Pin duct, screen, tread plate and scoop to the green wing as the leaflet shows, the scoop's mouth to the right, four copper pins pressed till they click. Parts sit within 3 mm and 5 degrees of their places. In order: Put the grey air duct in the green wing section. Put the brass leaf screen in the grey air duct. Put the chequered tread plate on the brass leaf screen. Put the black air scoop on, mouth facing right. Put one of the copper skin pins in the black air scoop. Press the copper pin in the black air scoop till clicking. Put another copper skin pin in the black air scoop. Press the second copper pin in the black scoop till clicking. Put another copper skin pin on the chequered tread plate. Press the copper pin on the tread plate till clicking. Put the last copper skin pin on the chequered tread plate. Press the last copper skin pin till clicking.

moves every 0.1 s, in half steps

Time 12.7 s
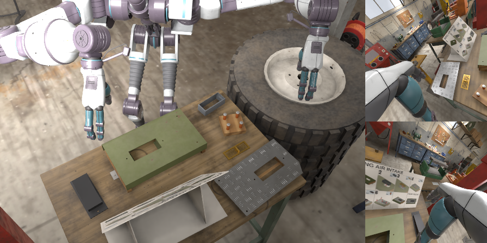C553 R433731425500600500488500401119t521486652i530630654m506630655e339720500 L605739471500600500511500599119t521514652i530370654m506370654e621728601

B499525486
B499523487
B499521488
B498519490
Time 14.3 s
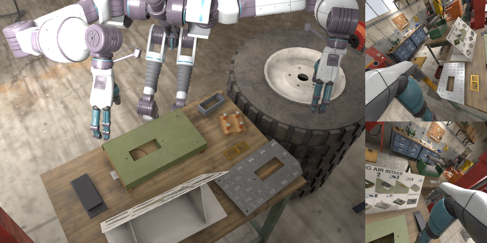C553 R438732425500600500480500402119t521486652i530630654m506630655e351720507 L613739458500600500519500598119t521514652i530370654m506370654e640728585

hold
Li498500500m500515500
Li495500500m500548488
Li493500499m502569459
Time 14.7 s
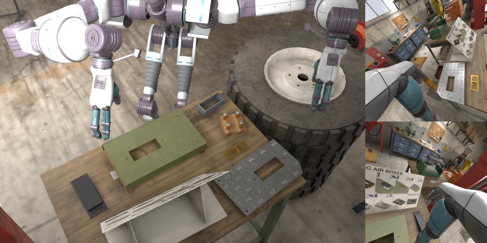C553 R438732425500600500480500402119t521486652i530630654m506630655e351720507 L613739458500600500519500598113t521514652i528371654m506390653e640728586

Li494500499m503555442
Lm503526454
Lm501506478
Lm500501494
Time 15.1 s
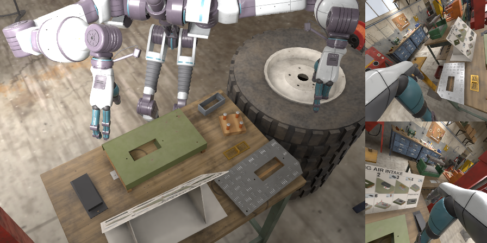C553 R438732425500600500480500402119t521486652i530630654m506630655e351720507 L613739458500600500519500598085t521514652i522371653m509445595e640728586

Lm500500498
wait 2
R507498507t500502501i500498501m500498500 Lt500498501i500509502
R518496516500498500500t500505501i500495501m500494500 Lt500495501i500513502
R532494530500496500500t500508501i500492501m500491500 Lt500492501i500514501
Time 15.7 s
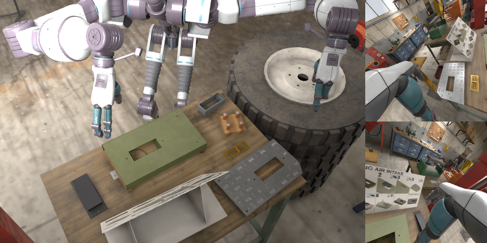C553 R440731426501600500480500402118t521489653i530627654m506628654e352720507 L613739458501600500519500598080t522512652i522379654m509445593e640728585

R543494542500494500500t500510501i500491500m500490500 Lt500489501i500512500
R556498554500490500500t500510500i500490500m500490500 Lt500488501i500510500
R566502563500488500500t500511500i500490500m500489500e519490490 Li500510498
R574508570500486500500t500511500i500490500m500489500e524488489 Lt500495499i500510492
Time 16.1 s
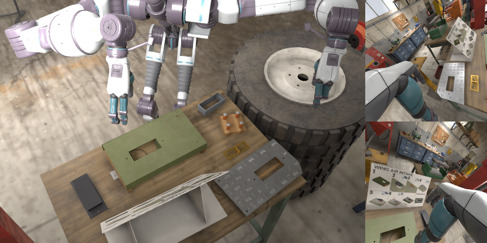C553 R451731437501600499487499401092t522502653i530614655m506615654e355719506 L613739458500600500519500598058t522498654i522394654m509445593e641728585

R577512573500484500500t500511500i500489500m500489500 Lt499494499i501510487
R577520573502482500500t500511500i500489500m500489500 Lt500491500i503509484
R577522573502482500500t500503500i500499500m500499500 Lt500492498i502509489
R575526572502480500500t501514499i500492499m500495499e533506480 Lt501490491i502509494
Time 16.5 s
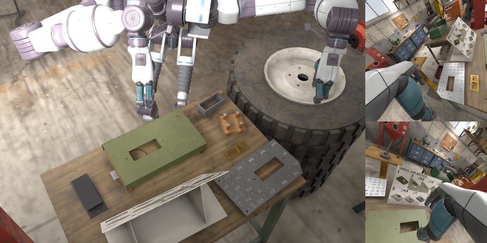C553 R468734453500600499499499400068t522514653i530602655m506603655e361719502 L613739458500600500519500598043t522490653i524408637m509445593e640728585

R575530572500480500500t500499500i500498500m500498500e535504480 Lt502489484i501510499
R574534570500478500500t500501500i500497500m500496500e535508480 Lt502489482i501510500
R574536570502478498500e539512479 Lt501491488i500505500
R572540568502478498500e541518477 Lt501491495i501504500
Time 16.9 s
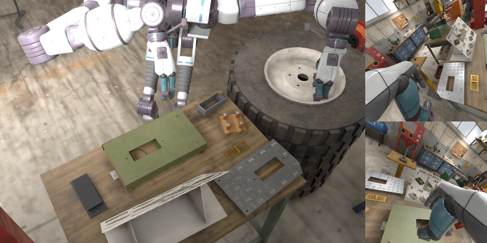C553 R484741469500600498515498401063t522516653i530600655m506600654e369720498 L613739458501600500519500598023t524475635i526419636m509445593e640729585

R572542568500478500500e547516476 Lt500491499
R570548568500478500500e545510480 Li500502500
R568552565500478498500e539482491
R566556565502478498500e541482491 Lt500497500
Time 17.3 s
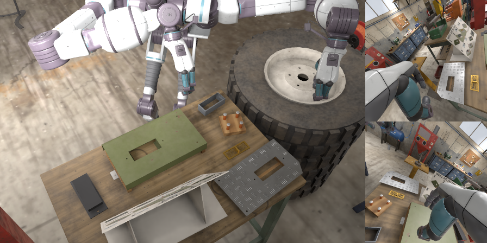C553 R500752483500600497531498405063t522516653i530600655m506600654e378721494 L613740458501600500519500598013t524467634i526421636m509445593e640728585

R564556563502478498500 Lt500497500
R563562561500478498500 Lt500497500
R561568556500480498500 Lt500500499i500502499
R558574554500482500500 Lt501498498i501504498m500500497
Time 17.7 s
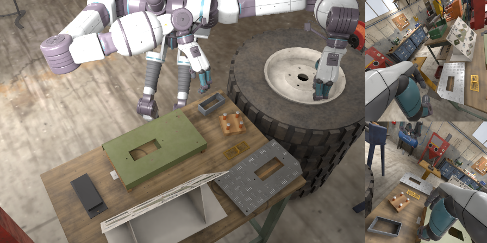C553 R514765496501600498546498411063t522516653i530600655m506600654e390725489 L613739458501600500519500598010t524464634i526421635m509445593e640728585

R552578551500482500500e549540482 Lt500499500i500499500m500501500
R548582549500482498500e542542485 Li500498501m500500501
R541586544500484498500e538550487
R534590535500486498500e534554490
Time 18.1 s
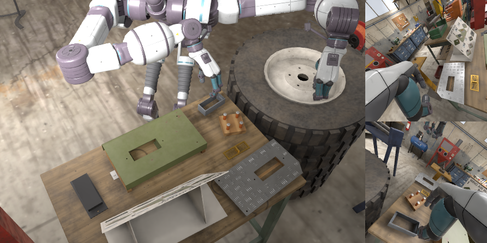C553 R525783506501600497557497418063t522516653i530599655m506600654e401734486 L613739458501600500519500598009t524463633i526421635m509446593e641728585

R527588526500488498500e525554493
R516574516500492498500e513562496
R509560511500494500500e504566497
R503542504e504546501
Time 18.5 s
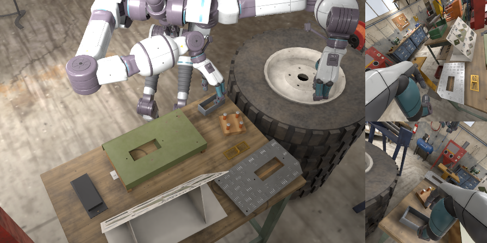C553 R529799510501600497562497422063t522516653i530599655m506600654e405746485 L613739458500600500519500598009t524463634i526421636m509445593e640728585

R502526500e498522500
R500512500e496508499
Re498504500
R500500500
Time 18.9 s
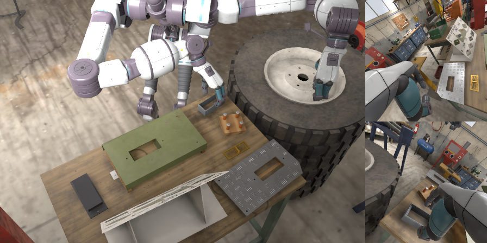C553 R529803510501600497562497422063t522516653i530599655m506600654e405749485 L613739458500600500519500598009t524463634i526421636m509445593e640728586

hold
R500502498
R502512496502500498500
R503524492
R503528494
